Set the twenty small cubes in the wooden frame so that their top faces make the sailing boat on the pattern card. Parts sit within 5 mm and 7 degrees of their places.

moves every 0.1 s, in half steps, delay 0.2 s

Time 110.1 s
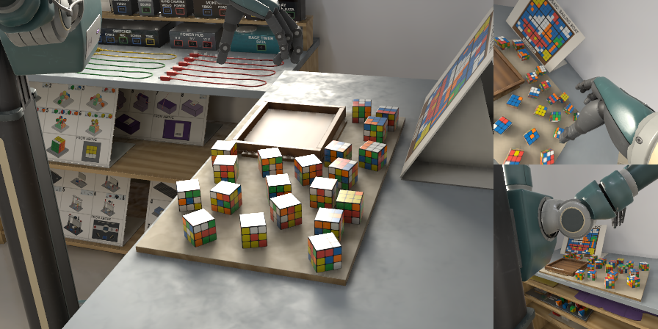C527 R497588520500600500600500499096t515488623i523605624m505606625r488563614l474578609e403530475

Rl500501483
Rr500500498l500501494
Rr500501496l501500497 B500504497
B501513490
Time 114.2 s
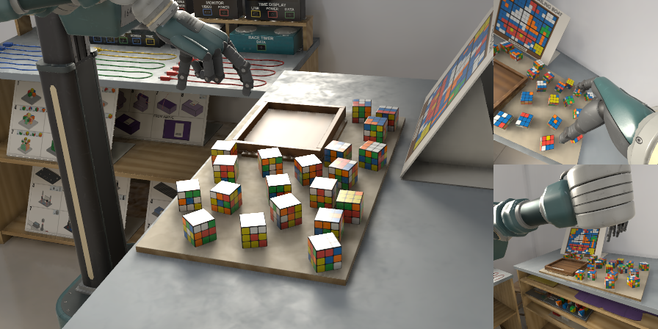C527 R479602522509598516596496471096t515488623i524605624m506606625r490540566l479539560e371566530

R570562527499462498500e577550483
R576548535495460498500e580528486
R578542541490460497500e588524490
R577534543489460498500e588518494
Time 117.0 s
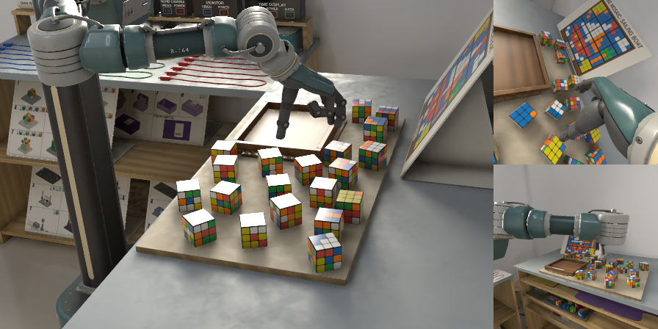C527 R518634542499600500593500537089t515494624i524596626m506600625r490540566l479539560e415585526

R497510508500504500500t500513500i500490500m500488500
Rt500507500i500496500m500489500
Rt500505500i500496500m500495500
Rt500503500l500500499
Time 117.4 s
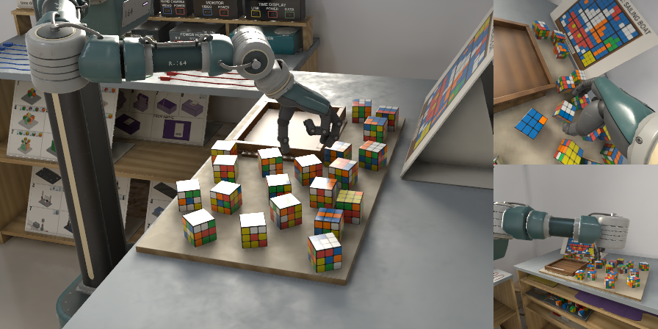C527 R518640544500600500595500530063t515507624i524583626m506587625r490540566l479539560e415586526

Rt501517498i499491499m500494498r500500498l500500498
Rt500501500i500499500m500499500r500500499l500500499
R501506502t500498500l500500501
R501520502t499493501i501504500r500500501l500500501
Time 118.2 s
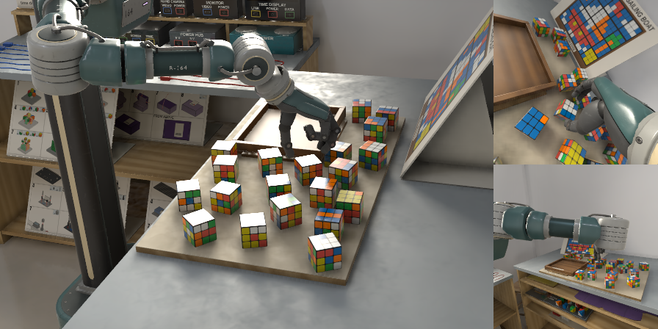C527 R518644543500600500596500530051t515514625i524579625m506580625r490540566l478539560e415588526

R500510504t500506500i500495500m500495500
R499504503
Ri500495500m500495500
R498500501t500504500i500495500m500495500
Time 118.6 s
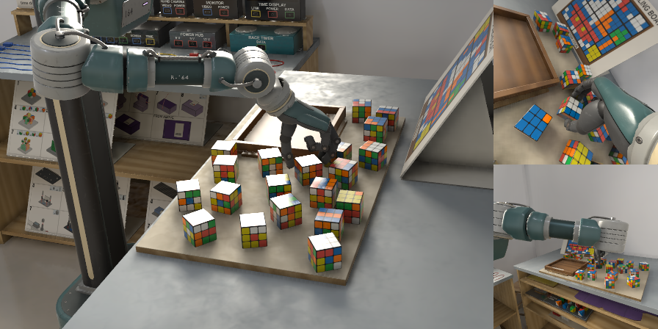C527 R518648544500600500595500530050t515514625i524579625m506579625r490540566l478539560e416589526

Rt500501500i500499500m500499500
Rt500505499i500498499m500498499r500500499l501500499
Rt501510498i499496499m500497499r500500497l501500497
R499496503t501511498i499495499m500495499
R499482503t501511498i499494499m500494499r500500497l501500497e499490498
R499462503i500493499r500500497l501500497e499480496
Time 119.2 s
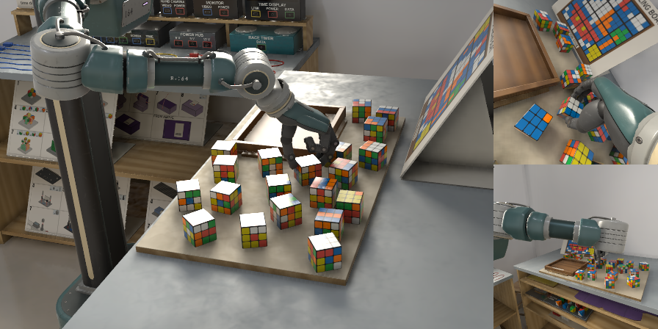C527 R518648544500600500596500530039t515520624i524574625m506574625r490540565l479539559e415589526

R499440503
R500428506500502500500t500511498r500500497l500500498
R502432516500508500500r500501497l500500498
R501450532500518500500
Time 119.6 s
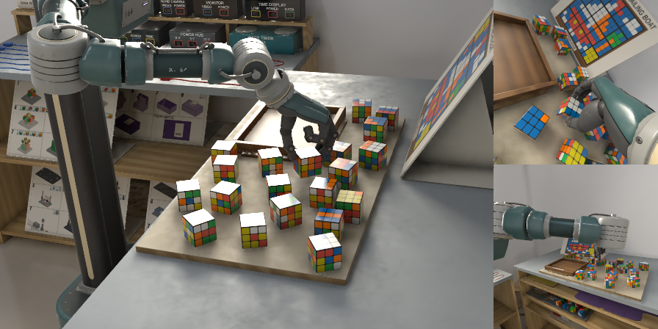C527 R518640544500600500596500530038t515521624i524573625m506574625r490540561l479539555e415585525

R504472561498536501500t501511498r500501498l500501498
R505490586498552501500
R508502604500562500500
R507506602499562498500r500501499l500501499
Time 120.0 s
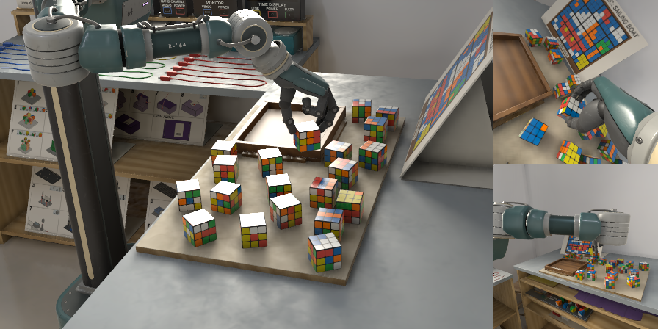C527 R519632551500600500599500512038t515521624i524573625m506574625r490540558l479540552e417583526

R506506583499552498500
R504506561499540498500e554508518
R500504534500524500500r499501499l500501499
R498500518500512500500
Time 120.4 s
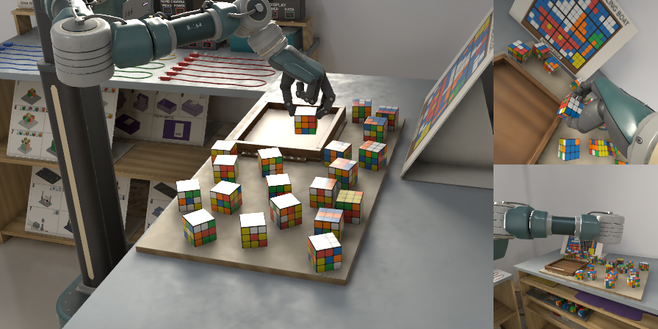C527 R520633568500600500597500477038t515521624i524573625m506574625r490541557l478541551e426585528

R498498507
hold
hold
hold
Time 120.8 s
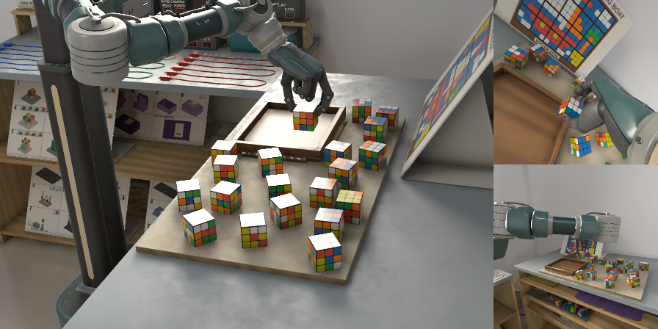C527 R520634572500600500594500466038t515521624i524573625m506574625r490542556l478542551e431585530

hold
R502504506498500501500
R505514507494500500500
R503530507
R500544504
R499548498
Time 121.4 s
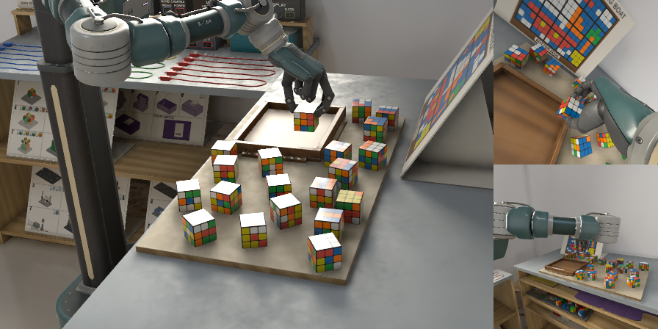C527 R521636573500600497594499466038t515521624i524573625m506574625r490542556l478542551e433587531

R500542496
R501530497
R500520500t501508499i499496500m500495499r500501500
Rt500503500i500499500m500498500
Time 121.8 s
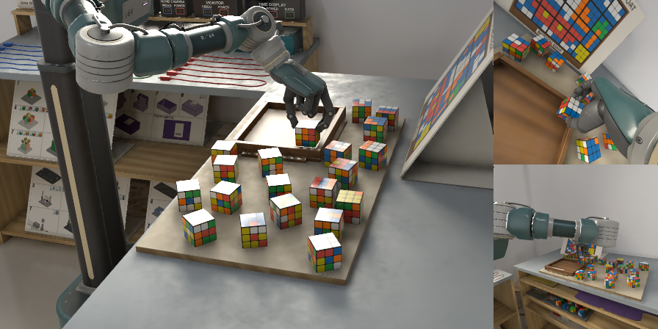C527 R521644572500600497594499466038t515521624i524573625m506574625r490542556l478542551e432590531

Rt500499500i500501500m500501500r500499500
Rt500499500m500502500r500499500
Rt500498500i500502500m500502500
Rt500498500i500503500m500503500
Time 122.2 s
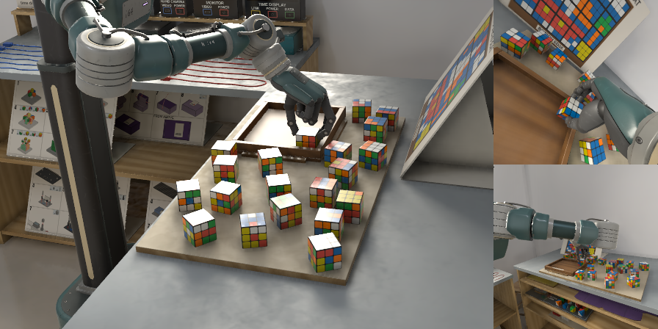C527 R521647572500600497594499466040t515519625i524574625m506575626r490542556l478542551e432591531

Rt500497500i500503500m500503500
Rr500499502l500500502
Rt500498500r500499506l500499503
Rr500499505l501498506
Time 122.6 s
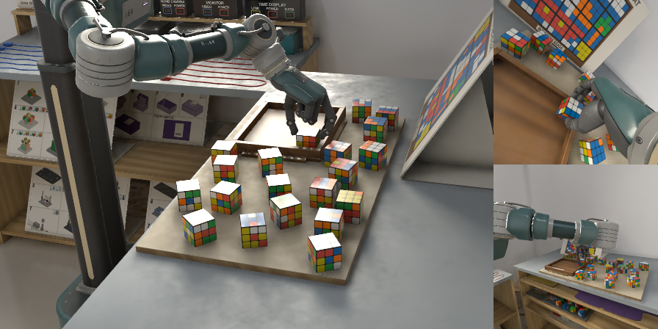C527 R521646572500600497594499466045t515517625i524577625m506577626r490542556l478542550e432591531

Rl501499503
Rr500500502l501498504
Rr500500502
Rr500500502l501499503
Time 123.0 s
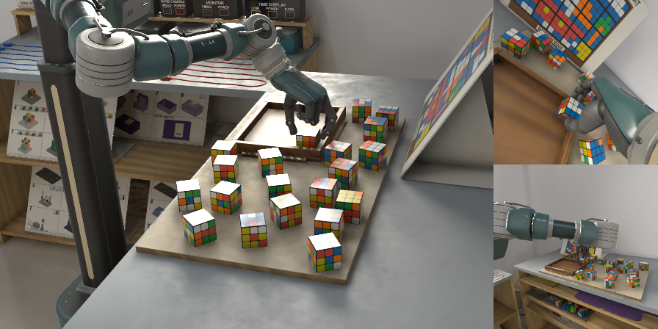C527 R521646572500600497594499466048t515516625i524578625m506578626r490540562l479539557e432591531

Rr500500502l500500502
Rr500500502
R499490503r500500502l500500501
R499476503
R498460494502504499500t500498500i500502500m500501500
R495456482504508500500e488472490
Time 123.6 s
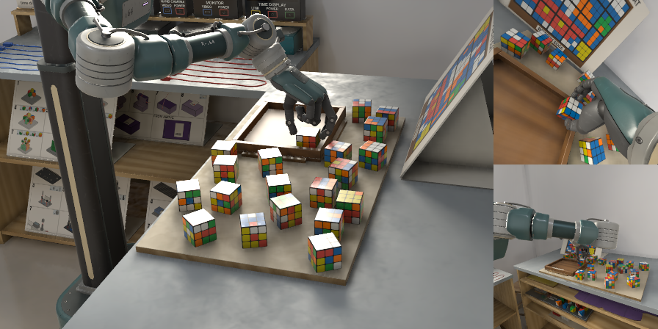C527 R521646572500600497594499466048t515516625i524578625m506578626r490540565l478539559e432591531

R489464459504516500500e475474486
R483480434502524499500
R478494408500534500500
R472500389500540500500
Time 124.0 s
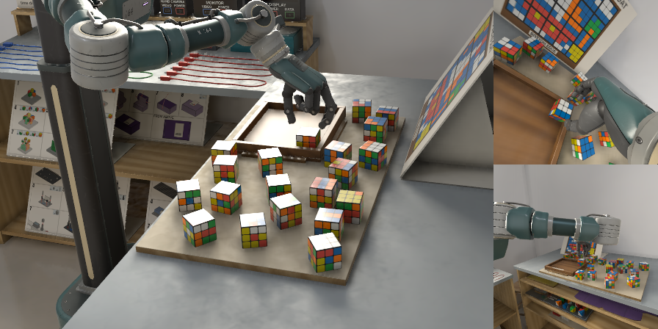C527 R520638567500600500591500459051t515514625i524580625m506579626r490540566l479539559e428586529

R469500379500544500500
R468498377500546500500
R467500380498546501500e465488492
R469500379498546501500
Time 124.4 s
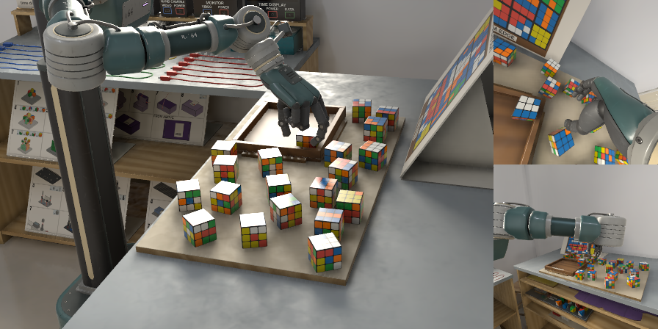C527 R515638547500600500579500438051t515514625i524580625m506579626r490540566l479539559e420586527

R471502385498544501500
R471508397498540501500
R476510415498532501500
R483506438497524499500
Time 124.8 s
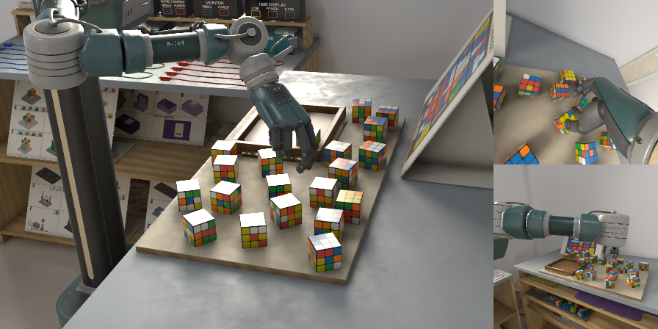C527 R509638522500600501555501417051t515514625i524580625m506579626r490540566l479539559e414584525

R489504461497514499500
R495500481500508500500
R498500494500504500500
R498498501
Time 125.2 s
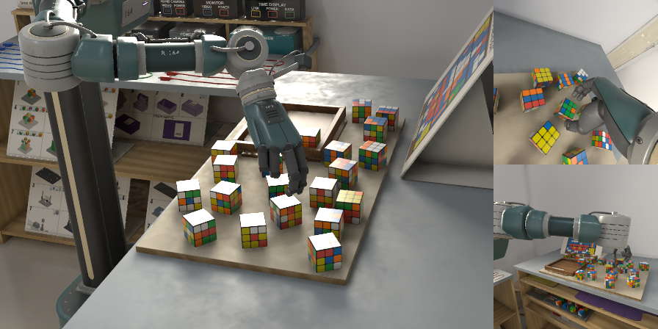C527 R506640508500600500540500408051t515514625i524580625m506579626r490540566l479539559e412585525

hold
hold
hold
R501512504
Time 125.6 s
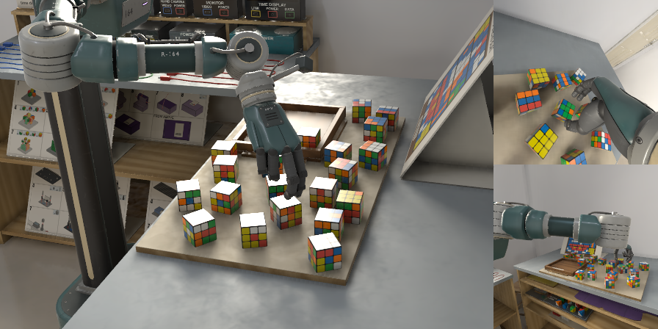C527 R505640507500600500538500407051t515514625i524580625m506579626r490540566l479539559e412585525

R501526504500498500500
R501536504e503506501
R499532503
R499524503
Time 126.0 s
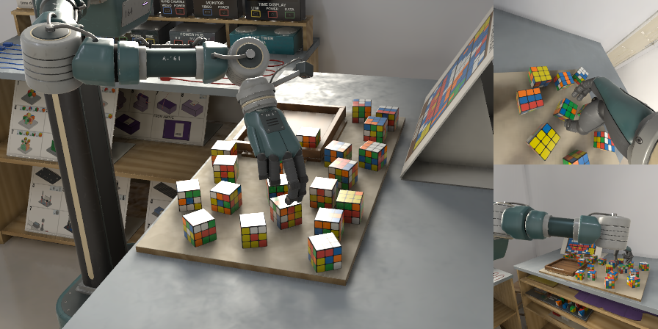C527 R506644507500600500539500408051t515514625i524580625m506579626r490540566l479539559e413586525

R499514503t500503500i500497500m500497500
R499506503t500506500i500495500m500494500
R499502503
Rt500505500i500495500m500494500
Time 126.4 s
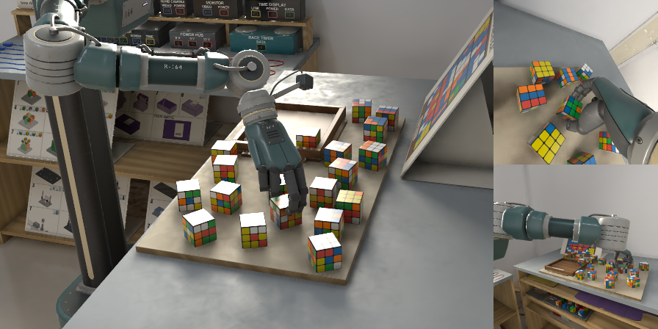C527 R506648507500600500539500408048t515515625i524578625m506578626r490540566l479539559e413587526

R499500503t500504500i500495500
Rt500504499i499499500m500498499
Rt501508498i499498499m500497498r500500498l500501498
Rt501512498i499496499m500495498r500500497l501500497
R499490503t501511498l501501497
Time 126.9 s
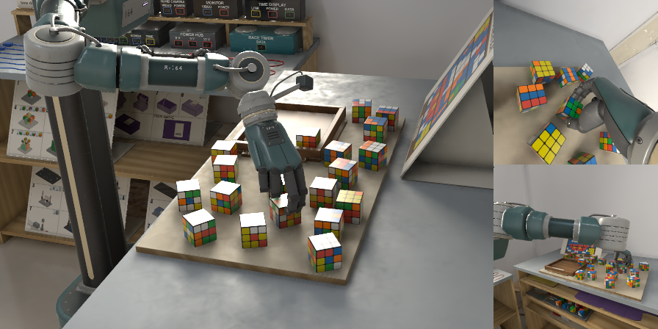C527 R506649507500600500539500408039t515520624i524574625m506573625r490540565l479539559e413587526

R499472503i500495499m500494498r500500497l501501497
R499448503i500494499r500500497
R499430503l500500498
R501428508500502500500m499494499r500500497l500500498
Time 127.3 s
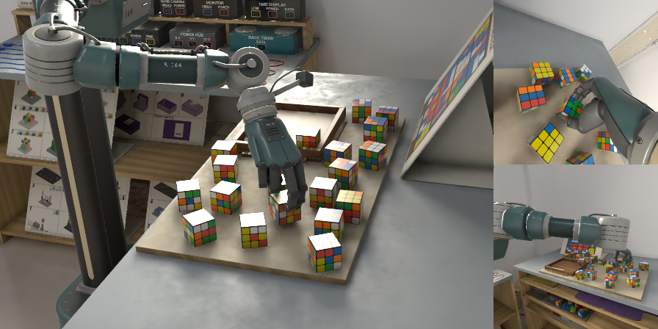C527 R506644507500600500539500408038t515521624i524574625m507573625r490540561l479540555e413586525

R502440521500506500500
R503462546500514500500t500511498r500501497l500501498
R505480575498522501500e536496505
R508494604498530501500e556502511
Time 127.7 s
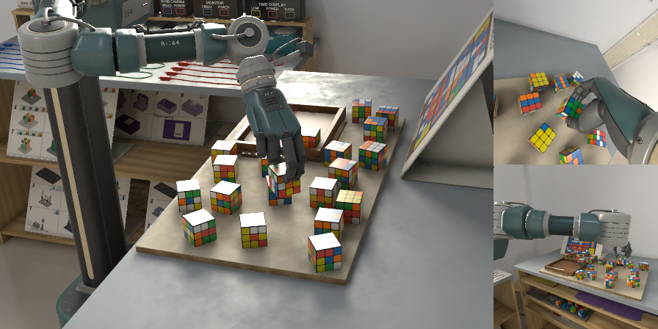C527 R506633510500600500536500407038t515520624i524573625m506573625r490540559l479540553e413583525

R509498623500536500500r500501499l500501499e571512518
R508500634500540500500e585518525
R509500636500542500500e596510534
R510500638501542502500r499501499l500500499e603486540
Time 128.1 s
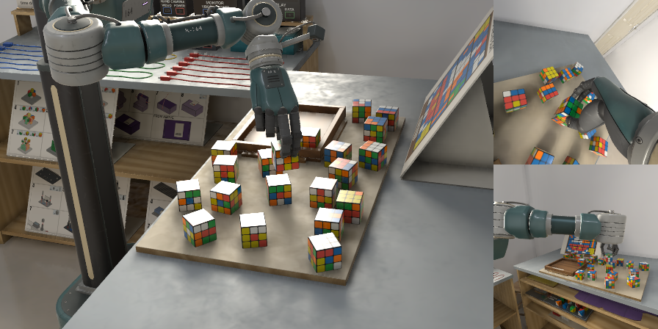C527 R507632530501600500515500401038t515520624i524573625m506573625r490541557l478541552e423583527

R509500636501542502500e606464547
R507502630501540502500e602450553
R506506616500536500500e590450556
R504508595500530500500e573458551
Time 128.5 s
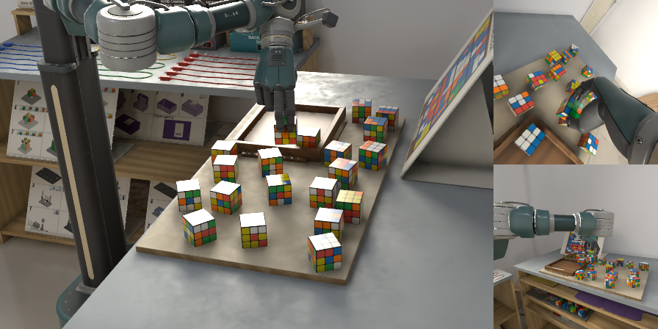C527 R509632557500600500487500401038t515520624i524573625m506573625r490542556l478542551e443582535

R504508571500522500500
R501504547503514501500
R499502526503508501500
R500500511
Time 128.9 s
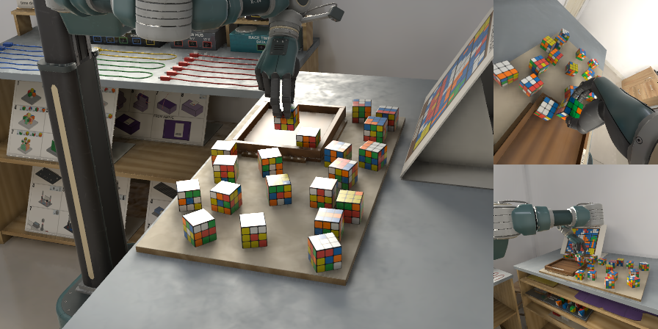C527 R510634574500600499468499405038t515520624i524573625m506573625r489542556l478542551e458574545

hold
hold
hold
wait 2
R499504503498498501500
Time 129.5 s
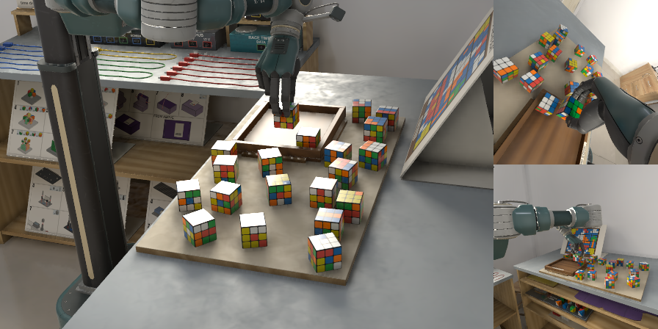C527 R511634576500600500466500406038t515520624i524573625m506573625r489542556l478542551e460575546

R499512503498494501500
R500530504
R499542503
R500548500
R502542495
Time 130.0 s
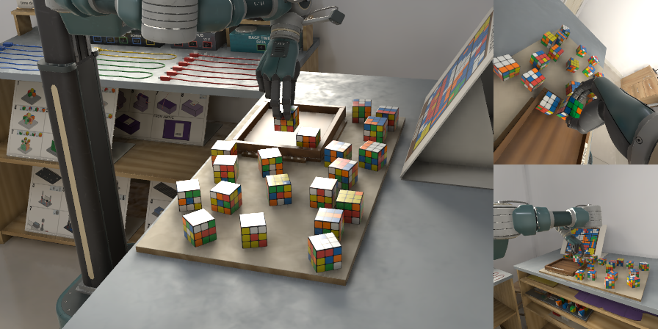C527 R511637576499600500469499405038t515520624i524573625m506573625r489542556l478542551e460576547

R502530495
R501520497t500508499i499496500m500495499
Rt500503500i500499500m500498500e522420519
Rt500499500i500501500m500501500
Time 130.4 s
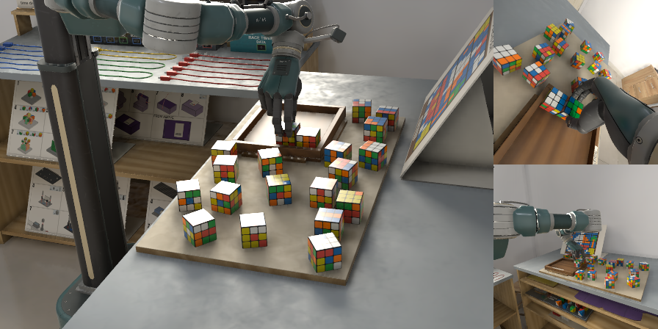C527 R511645575499600500469499405038t515520624i524573625m506573625r489542556l478542551e460581547

Rt500499500e522414519
Rt500498500i500502500m500502500e522414519
Rt500498500i500503500m500503500e522414519
Rt500497500i500503500m500503500
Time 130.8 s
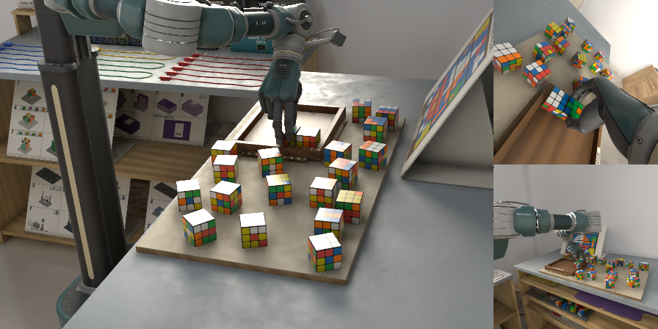C527 R511647575500600500469499405041t515519624i524575625m506574626r489542556l478542551e460581547

Rm500503500r500499502l500499502
Rr500499504l500499503
Rr501497505l501498506
Rr500499506l501499504
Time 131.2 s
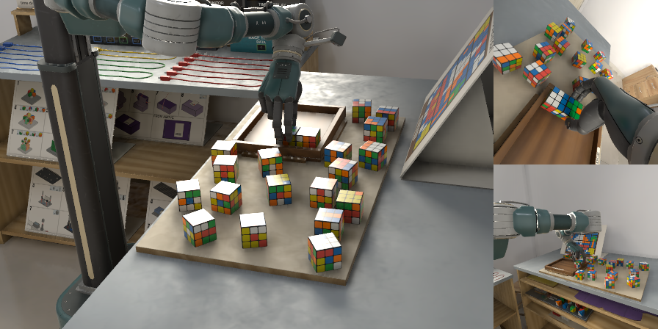C527 R511647575500600500469499405047t514516624i524578625m506577626r490542556l478541551e460581547

Rl500500503
Rr500501503l500500502
Rr500500502
Rr500500502
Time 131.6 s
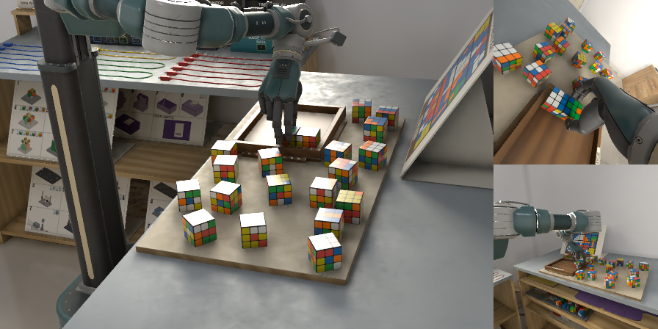C527 R511647575500600500469500405048t514515624i524578625m506578626r490540563l478540557e460581547

Rl501500501
R499490503
R499474503e505472502
R499460496500498500500t501498500i500502500m500502500l500499501e501448497
R495454482
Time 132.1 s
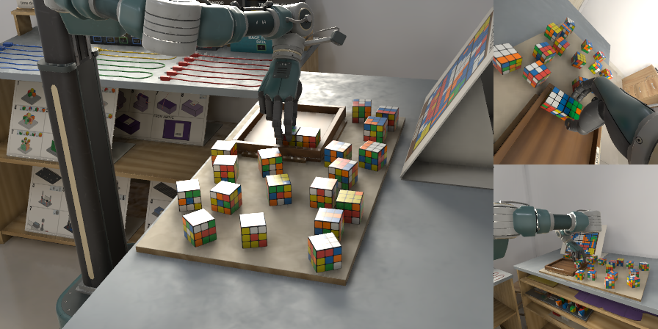C527 R511646575499600500469500405048t514515624i524578625m506578626r490540566l479540559e460581547

R488464457500494500500e472434477
R481482428500490500500e455436466
R475492402500486500500e435460452
R470500383500484500500e413486441
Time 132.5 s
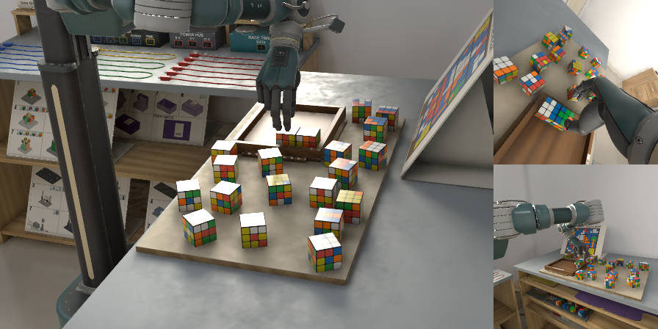C527 R510638569500600500472500404051t515514624i524580625m506580626r490540566l478539559e458571545

R467498374500484500500e408490445
R466498372500482500500
R468496371498482501500
R468498371498482501500
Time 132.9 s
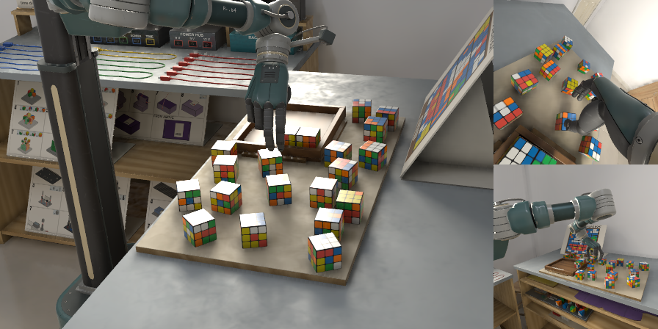C527 R503638542500600501484501401051t515514624i524580625m506580626r490540566l478539559e437564532

R468500371497482499500
R466500372499482498500
R466502378500484500500
R470506389498486501500
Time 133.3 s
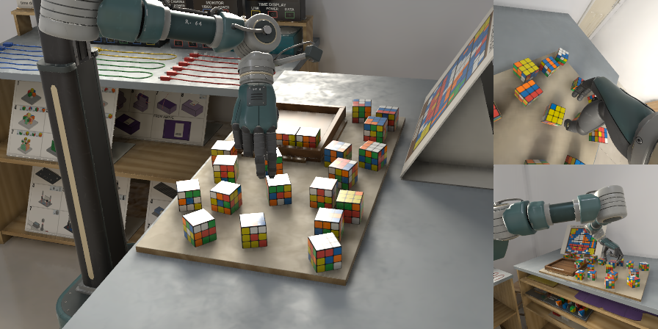C527 R497638516500600501497501400051t515514624i524580625m506580626r490540566l478539559e419567526

R477508412497488499500e466508494
R483506434497490499500e475502497
R489502459
R493502481500496500500
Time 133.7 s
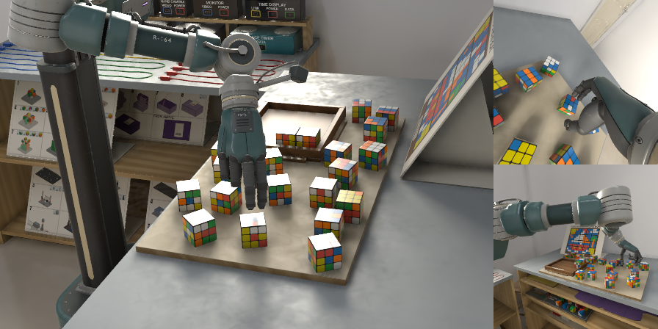C527 R492640496500600500505500400051t515514624i524580625m506580626r490540566l478539559e410568524

R498500494
hold
hold
hold
